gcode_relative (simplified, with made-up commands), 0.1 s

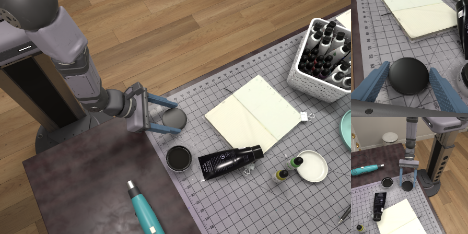R 419 379 18, 32 71 -62, 91 -41 0, 80. Camera 704 182 827, -32 23 -92, 49 87 4

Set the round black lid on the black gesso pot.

G91 G1 X0.0 Y0.0 Z7.1 A0.0 B0.0 C0.0 S68.0
